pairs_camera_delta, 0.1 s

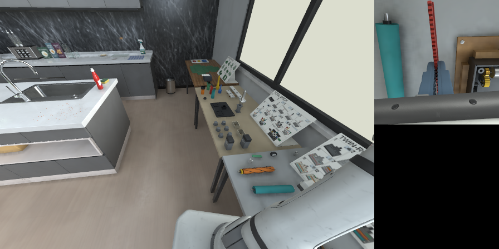R 523 364 571, 0 75 66, 19 65 -74, 3. Base. Camera 735, 0 -75 -66

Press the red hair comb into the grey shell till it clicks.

position x=+0 y=+1 z=+0 rotation rx=+0.1 ry=+0.0 rz=+0.0 grip=-3 | base forward=-17 left=+1 turn_left=+4.5
